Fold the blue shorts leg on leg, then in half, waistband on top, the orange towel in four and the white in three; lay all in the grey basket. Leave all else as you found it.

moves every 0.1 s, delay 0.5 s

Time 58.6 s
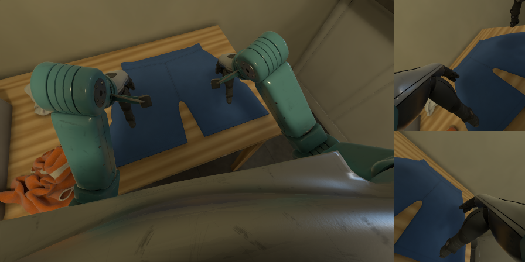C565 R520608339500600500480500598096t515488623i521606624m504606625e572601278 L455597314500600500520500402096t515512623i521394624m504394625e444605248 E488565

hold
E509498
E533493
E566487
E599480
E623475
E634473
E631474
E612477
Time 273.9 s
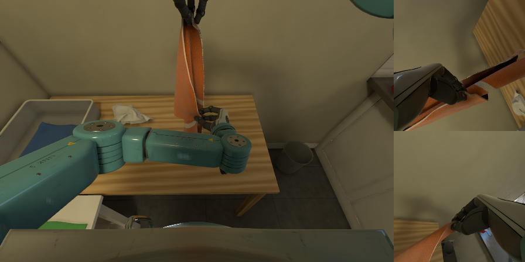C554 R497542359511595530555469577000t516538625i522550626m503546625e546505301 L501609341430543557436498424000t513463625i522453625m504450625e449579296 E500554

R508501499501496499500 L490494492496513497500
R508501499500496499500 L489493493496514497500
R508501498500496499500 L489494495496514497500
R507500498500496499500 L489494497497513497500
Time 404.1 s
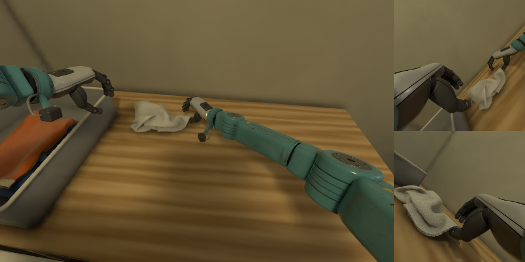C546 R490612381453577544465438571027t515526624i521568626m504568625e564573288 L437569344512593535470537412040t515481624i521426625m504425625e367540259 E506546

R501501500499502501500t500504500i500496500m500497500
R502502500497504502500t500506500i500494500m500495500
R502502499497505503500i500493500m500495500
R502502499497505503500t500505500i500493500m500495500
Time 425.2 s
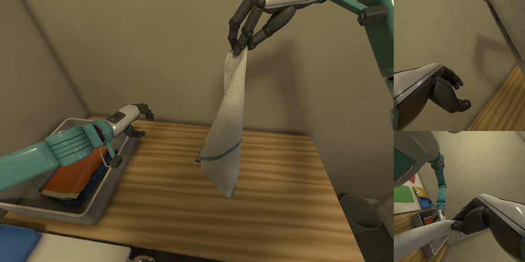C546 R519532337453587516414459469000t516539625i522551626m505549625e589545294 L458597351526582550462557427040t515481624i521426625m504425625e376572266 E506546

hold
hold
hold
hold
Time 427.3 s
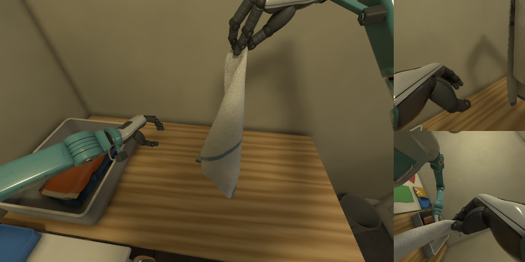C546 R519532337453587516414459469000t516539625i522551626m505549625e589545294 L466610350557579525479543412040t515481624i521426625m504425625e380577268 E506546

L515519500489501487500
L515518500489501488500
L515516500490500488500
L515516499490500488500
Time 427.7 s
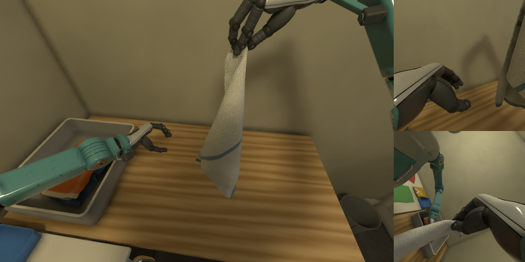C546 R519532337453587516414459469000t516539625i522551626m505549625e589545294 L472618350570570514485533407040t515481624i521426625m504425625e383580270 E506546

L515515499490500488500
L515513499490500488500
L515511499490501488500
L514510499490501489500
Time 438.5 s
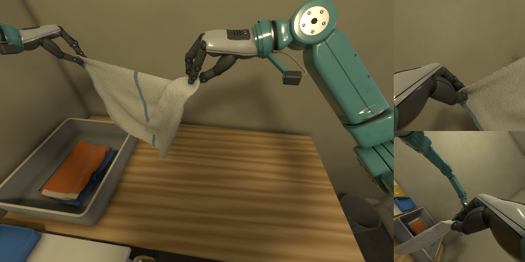C546 R497549337443581517418444493000t516539625i522551626m505549625e585564292 L408555385540585536470549418000t515464625i522449626m505452625e376524278 E506546

hold
hold
hold
hold
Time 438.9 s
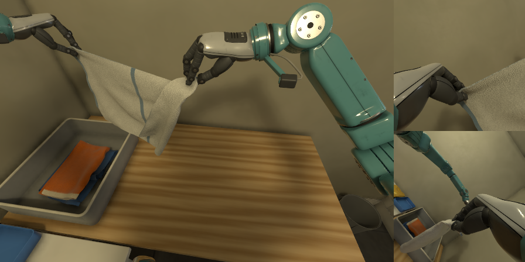C546 R496549337443580517418443494000t516539625i522551626m505550625e585564292 L407550385537585538469550419000t515464625i522449626m505452625e376523277 E506546

hold
hold
hold
hold
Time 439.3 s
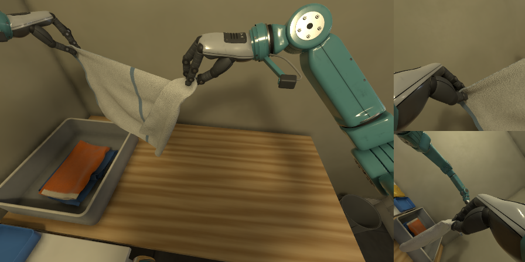C546 R496549337443580517418443494000t516539625i522551626m505550625e585564292 L407549385537585539469550419000t515464625i522449626m505452625e376523277 E506546

hold
R501499500
hold
hold
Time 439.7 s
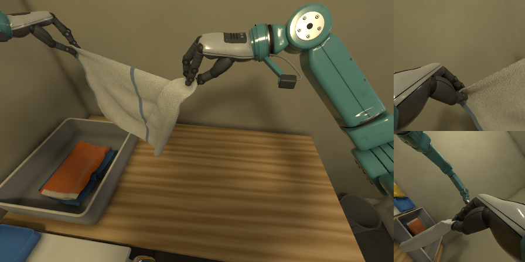C546 R496550337443580517418443494000t516539625i522551626m505550625e585564292 L407549385537585539469550419000t515464625i522449626m505452625e376523277 E506546

hold
hold
hold
hold
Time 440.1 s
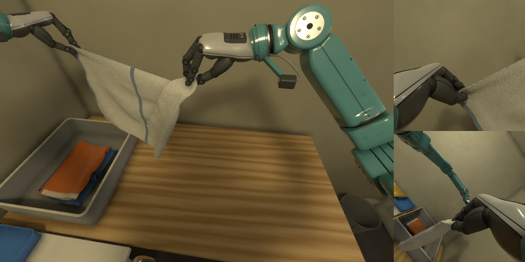C546 R496550337443580517418443494000t516539625i522551626m505550625e585564292 L407549385537585539469550419000t515464625i522449626m505452625e376523277 E506546

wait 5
R502500499 L502501502
R503501498500499500500 L505502504501501499500
R504502497500497500500 L508503506
R505503496500496499500 L510503507502501499500
R506503496501496499500 L512504507503501499500
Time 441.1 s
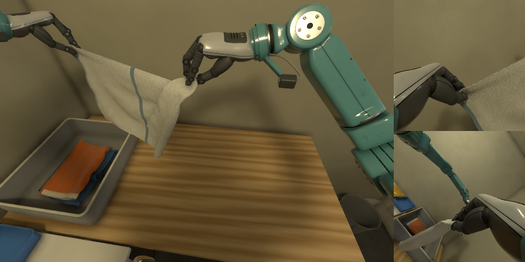C546 R496549337443580517418443494000t516539625i522551626m505550625e585564292 L407549385537585539469550419000t515464625i522449626m505452625e376523277 E506546

R507503495501495500500 L514504508503501499500
R507504494501495500500 L515505509503501499500
R507505494501495499500 L517505510503501499500
R508505494501494499500e505499498 L518505510503501499500
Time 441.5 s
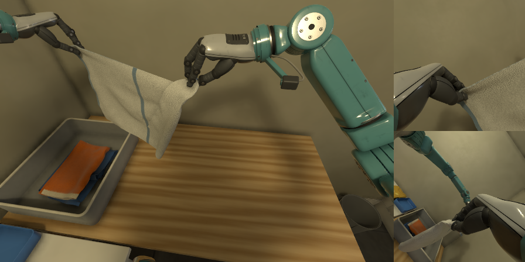C546 R497550336442580516418443492000t516539625i522551626m505549625e585565292 L409550387538584539468551420000t515464625i522449626m505452625e377524278 E506546

R508504494501493499500 L519505511504502499500
R509504494501493499500 L521506511504502498500
R509505493501494499500 L522506511504501498500
R509506493501493499500 L522506511504501498500
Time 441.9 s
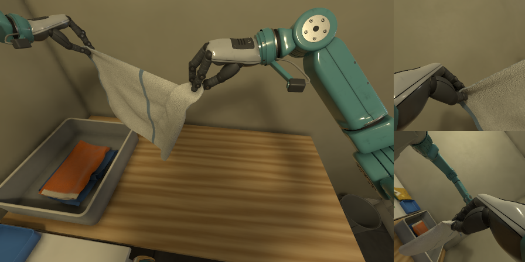C546 R499552334442580514419444486000t516539625i522551626m505549625e586566291 L415552390539582542468555423000t515464625i522449626m505452625e379525281 E506546

R509505493502493499500 L523506510504502499500
R509505493501493499500 L524506510504502499500
R509506493501493499500 L525506510504502498500
R508506493501493499500 L524506510504501498500
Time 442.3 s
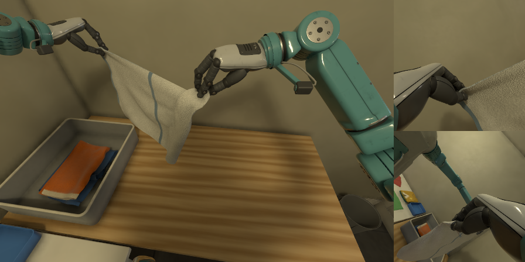C546 R503554331442581509420445476000t516539625i522551626m505549625e588567290 L425554395542578546467560427000t515464625i522449626m505452625e382529287 E506546

R508505493501493499500 L524506509504501498500
R508505493501493499500 L524506508504502499500
R508505493501494499500 L524506507504502499500
R508504494501494499500 L523505507504501499500
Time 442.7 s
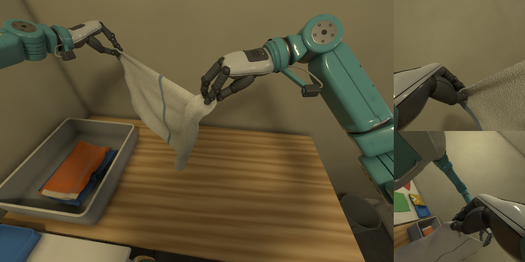C546 R506556329442581506422446468000t516539625i522551626m505549625e588567289 L434556399545575548467564431000t515464625i522449626m505452625e385531291 E506546

R507504494501494499500 L522505506504501498500
R506504494501495499500 L520505506503501498500
R506504495501495499500 L519505505503501499500
R506503496501495500500 L517504504503501499500
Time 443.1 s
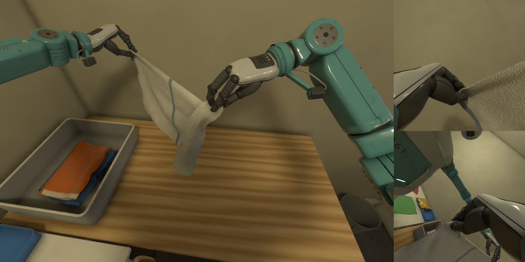C546 R510559326442582502425448459000t516539625i522551626m505549625e588568289 L445559402547572551466568435000t515464625i522449626m505452625e390536295 E506546

R505503496500496500500 L515503503
R504503496500497499500 L511502503502500499500
R503502497500498499500 L509502502
L505502501
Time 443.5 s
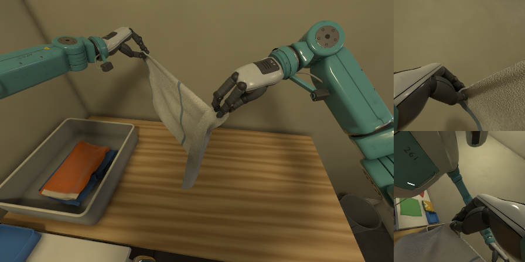C546 R513561323443582499428450453000t516539625i522551626m505549625e589569288 L454561405550568553467572439000t515464625i522449626m505452625e394542299 E506546

hold
hold
hold
hold
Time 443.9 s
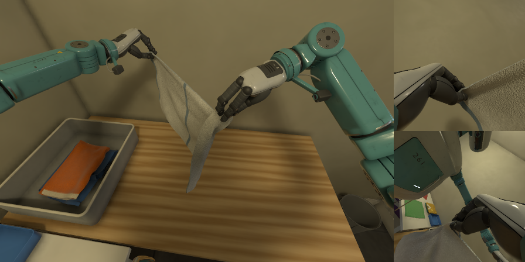C546 R515562322444583497430450448000t516539625i522551626m505549625e589569288 L460562406551566555467574441000t515464625i522449626m505452625e398545301 E506546

hold
hold
hold
hold
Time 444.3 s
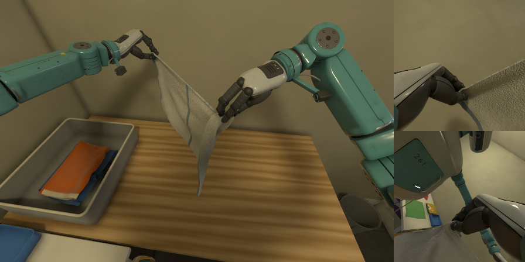C546 R515562321444583496430450448000t516539625i522551626m505549625e589569288 L461562406551566555467574442000t515464625i522449626m505452625e399546302 E506546

hold
hold
hold
hold
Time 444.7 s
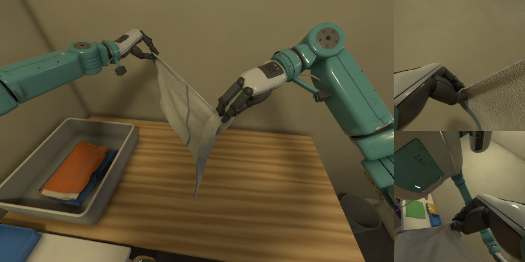C546 R515562321444583496430450448000t516539625i522551626m505549625e589569288 L461562406551566555467574442000t515464625i522449626m505452625e399546302 E506546

hold
hold
hold
hold
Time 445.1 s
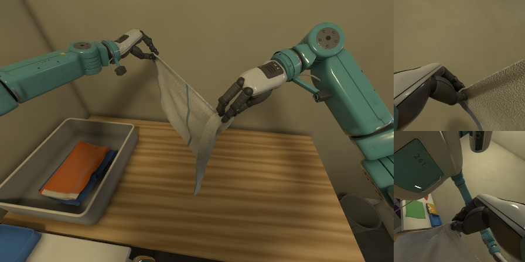C546 R515562321444583496430450448000t516539625i522551626m505549625e589569288 L461562406551566555467574442000t515464625i522449626m505452625e399546302 E506546

hold
hold
hold
hold
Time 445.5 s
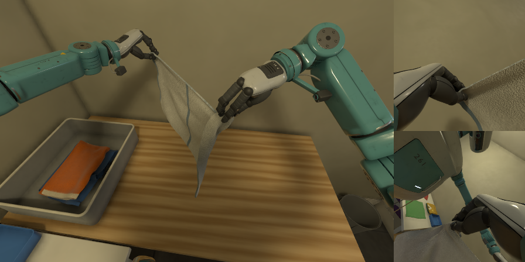C546 R515562321444583496430450448000t516539625i522551626m505549625e589569288 L461562406551566555467574442000t515464625i522449626m505452625e399546302 E506546

hold
hold
hold
hold
hold
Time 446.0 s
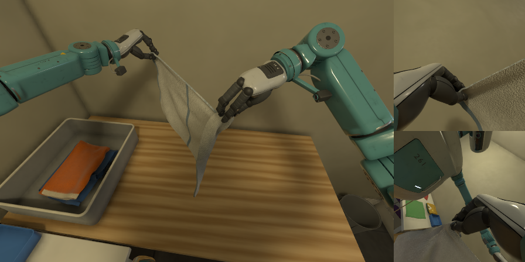C546 R515562321444583496430450448000t516539625i522551626m505549625e589569288 L461562406551566555467574442000t515464625i522449626m505452625e399546302 E506546

hold
hold
hold
hold
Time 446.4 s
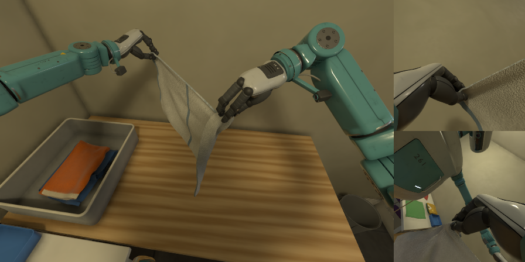C546 R515562321444583496430450448000t516539625i522551626m505549625e589569288 L461562406551566555467574442000t515464625i522449626m505452625e399546302 E506546

hold
hold
hold
hold
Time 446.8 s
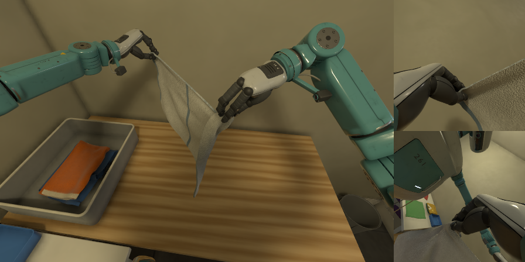C546 R515562321444583496430450448000t516539625i522551626m505549625e589569288 L461562406551566555467574442000t515464625i522449626m505452625e399546302 E506546

hold
R500502500 L500501501500501500500
R500506500e497509500 L500506501e501506501
R500512500e494519501 L500513500e499511501
R500518500e493526502 L499519500e497517501
R500522500e494529502 L499522501e498520501
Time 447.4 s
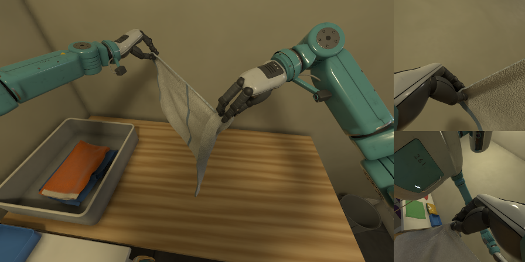C546 R515562321444583496430450448000t516539625i522551626m505549625e589569288 L461562406551566555467574442000t515464625i522449626m505452625e399546302 E506546

R500527500e494531501 L499527501e498524501
R500526500e495529501 L500526500e498524501
R500522500e497526502 L499523500e497521501
R500521500e498525502 L499521501e497520501
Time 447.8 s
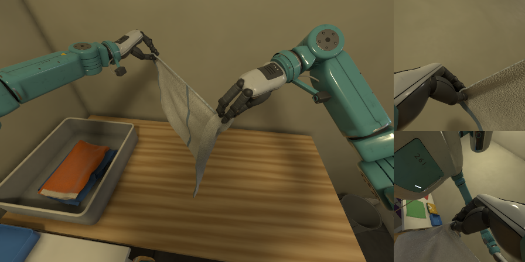C546 R515563321444583497430450448000t516539625i522551626m505549625e588571288 L461563406552566555467574442000t515464625i522449626m505452625e399546302 E506546

R501522500e498525502 L499521501e497520501
R501520500e498524502 L500520500e497519501
R500518499e499523503 L500519500e496518501
R500519499e499524504 L500520500e497520502
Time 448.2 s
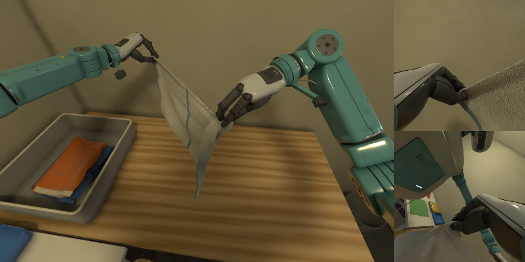C546 R515564320444583496430450448000t516539625i522551626m505549625e586574286 L461565405552566555467574442000t515464625i522449626m505452625e398547301 E506546

R500521500e499525503 L500522500e496521502
R500522500e499525503 L499522501e496521501
R500521500e499525503 L499521500e496521502
R500522500e499525503 L500521500e496521502
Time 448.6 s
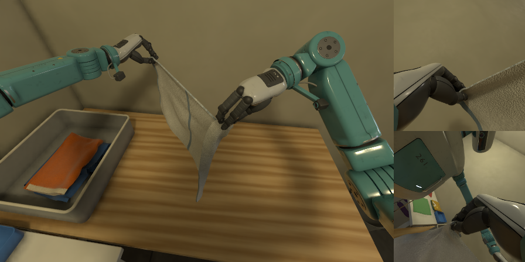C546 R515564318444583496430450448000t516539625i522551626m505549625e585576285 L460565403552566555467574442000t515464625i522449626m505452625e396546299 E506546

R500521500e499525503 L500521500e496521502
R500520500e499525504 L500520500e496520502
R500520499e499525504 L500520500e496520502
R500520499e499525504 L500520500e496520502
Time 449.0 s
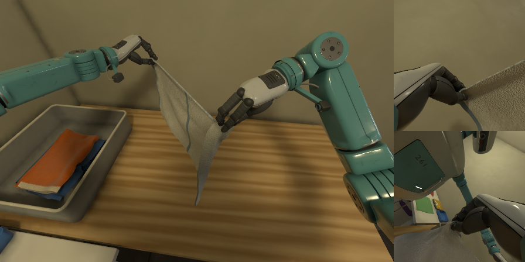C546 R514564316444583496430450448000t516539625i522551626m505549625e584577284 L460565401552566555467574442000t515464625i522449626m505452625e395546298 E506546

R501517499e499523505 L500516500e495517502
R501511499e499518506 L500510500e495512501
Re499510504 L500504499e497505500
L500500499
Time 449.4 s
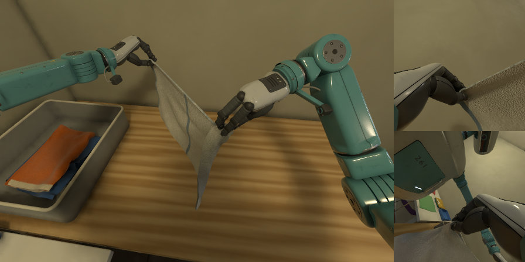C546 R514564313444583496430450448000t516539625i522551626m505549625e583579283 L460564398552566555467574442000t515464625i522449626m505452625e393545296 E506546

hold
hold
R500502500
hold
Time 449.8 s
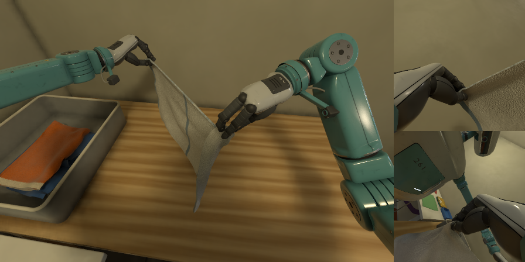C546 R514562310444583497430450448000t516539625i522551626m505549625e583580282 L459563395551566555467574442000t515464625i522449626m505452625e391544293 E506546

hold
hold
hold
hold
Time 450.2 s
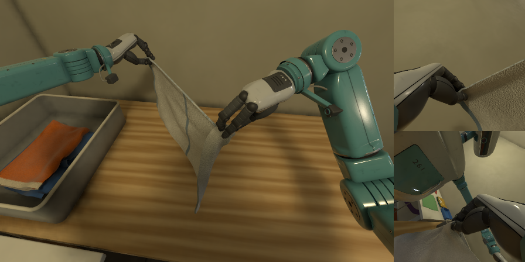C546 R514561309444583497430450448000t516539625i522551626m505549625e582580282 L459562394552566555467574442000t515464625i522449626m505452625e390543293 E506546

hold
hold
hold
hold
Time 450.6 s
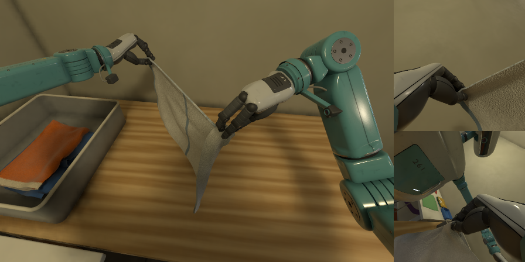C546 R513561309444583496430450448000t516539625i522551626m505549625e582580282 L459562394552566555467574442000t515464625i522449626m505452625e390543293 E506546

R500500500
R500500501 L501504502501499500500
R501501502 L502509503
R501502503 L503514505500499500500
R501502504 L504515506500499500500
R502501505 L505518506500498500500
R502502506 L506521507500498501500
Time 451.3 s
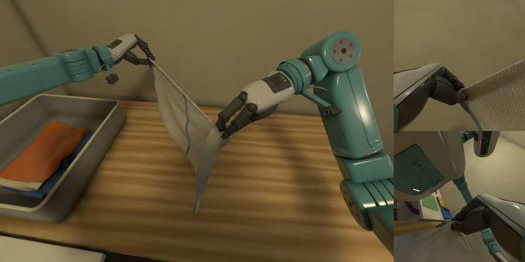C546 R514562309444583496430450448000t516539625i522551626m505549625e582580282 L460562394552566555467574442000t515464625i522449626m505452625e390543293 E506546

R502502507 L507523507500498501500
R502502507 L507524507501497500500
R502502507 L508526507501497500500
R502503507500499500500 L509528507500498500500
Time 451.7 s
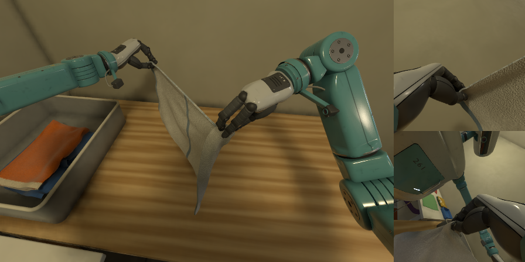C546 R514562311444583496430450448000t516539625i522551626m505549625e582580282 L461567396551566556468574442000t515464625i522449626m505452625e392548294 E506546

R503503508 L510528507500497500500
R503503508 L511529506500497501500
R502503508 L511530505500497501500
R502503508 L511530504501497500500
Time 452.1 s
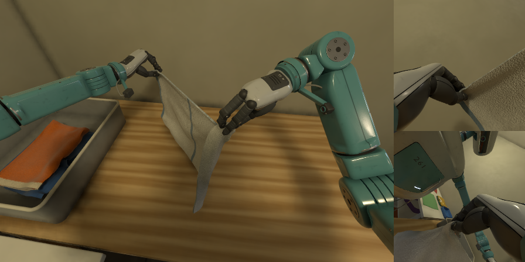C546 R515563313444583496430450448000t516539625i522551626m505549625e582579283 L463576399548566558469574441000t515463625i522449626m505452625e397556296 E506546

R502503508 L512530503501497500500
R503502508 L512529502500497500500
R503502508 L512528502500497501500
R502503508 L512528501500497501500
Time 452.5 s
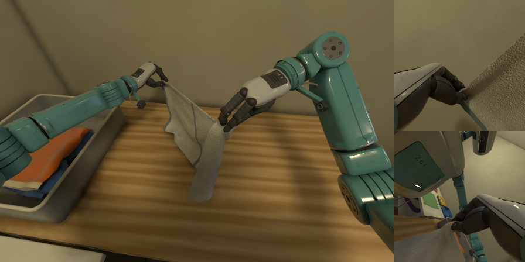C546 R516564317444582496431450448000t516539625i522551626m505549625e581578284 L467588402546566559471574439000t515463625i522449626m505452625e404567297 E506546

R502503508 L512527500501497500500
R502502507 L511525500501498500500
R502502506 L510523499500498500500
R502502506 L510521498500498500500
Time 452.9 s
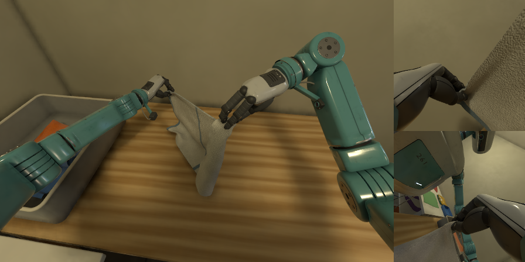C546 R517565320444583496431450448000t516539625i522551626m505549625e581577285 L472600403543566561473574439000t515463625i522449626m505452625e413577296 E506546

R501502506 L509520497500498501500
R501501505 L509517498500498501500
R501501504 L507513498
R501501503 L506510498500499500500
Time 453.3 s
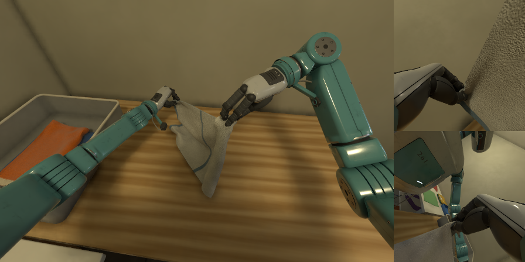C546 R517567323444582496431450448000t516539625i522551626m505549625e580575286 L477612404541566563475575438000t515463625i522449626m505452625e424585294 E506546

L503506499
hold
hold
hold
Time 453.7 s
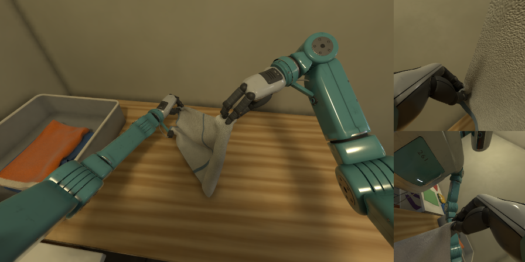C546 R518567326444582496431450448000t516539625i522551626m505549625e579574287 L481620403538566564476574437000t515463625i522449626m505452625e433589293 E506546

hold
hold
hold
hold
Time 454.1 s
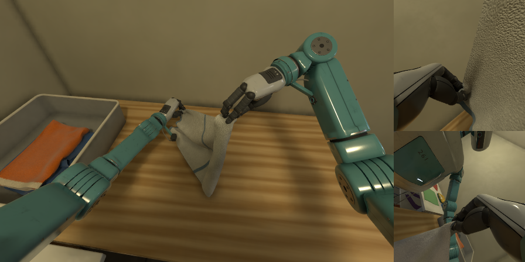C546 R518568327444583496431450448000t516539625i522551626m505549625e579574287 L482623402538566565477574437000t515463625i522449626m505452625e436590292 E506546

hold
hold
hold
hold
R499502497 L500501499
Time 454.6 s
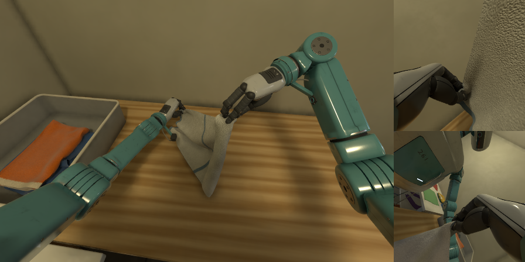C546 R518568327444583496431450448000t516539625i522551626m505549625e579574287 L482623402538566565477574437000t515463625i522449626m505452625e436590292 E506546

R498505494 L500502497499500500500
R498508491 L500503496498500501500
R497509489 L500504494498500501500
R497510487 L501505493498500500500
R497510486 L501505492498500500500
R497510485 L501504492498500501500
R497509485 L501504491
R497508485 L501504490498500501500
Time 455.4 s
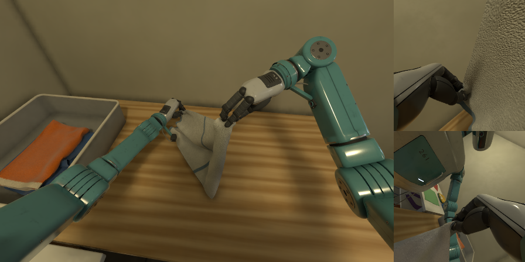C546 R518570324444583496431450448000t516539625i522551626m505549625e580576285 L482624401537567564477573436000t515463625i522449626m505452625e435590291 E506546

R498507485 L501503490
R499506484 L501502488498500501500
R499504483 L502501486497500501500
R501504481 L503502483497500501500
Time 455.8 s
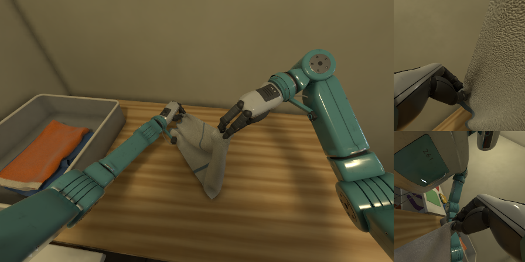C546 R516574319444583496431450448000t516539625i522551626m505549625e581582281 L482626398537570562476571434000t515463625i522449626m505452625e432593289 E506546

R502504480 L503502482498500501500i496521490
R503503479 L503501480498500501500
R503503480 L503500480497500500500
R504503481 L503501481497500501500
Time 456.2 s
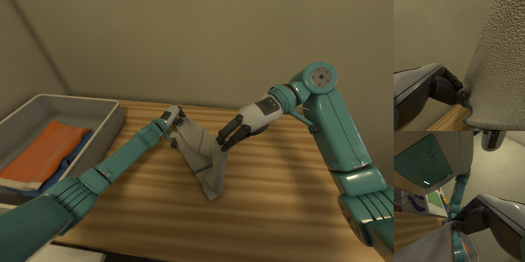C546 R515577312444583496431450448000t516539625i522551626m505549625e583586277 L483627394536571560475569432000t515464625i522449626m505452625e428595286 E506546

R504502483 L503501482497500501500
R504501486 L503501485497500501500
R502501489 L502501488
R501501494 L501500494
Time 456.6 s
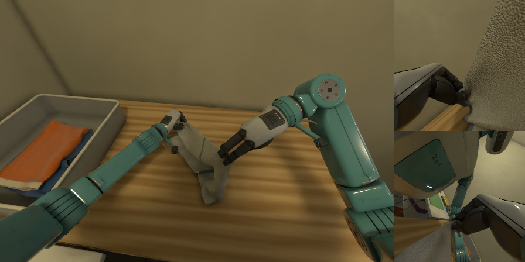C546 R516579303444583496431450448000t516539625i522551626m505549625e586591270 L484628385535575557474566429000t515464625i522449626m505452625e422599280 E506546

L500500498499500500500
hold
hold
hold
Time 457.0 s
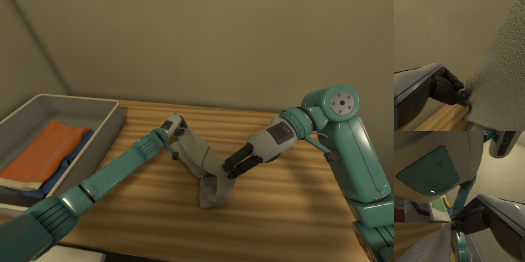C546 R517579297444583496431450448000t516539625i522551626m505549625e588593267 L485628378534577554474563427000t515464625i522449626m505452625e419600277 E506546

hold
hold
hold
L505501501500504501500
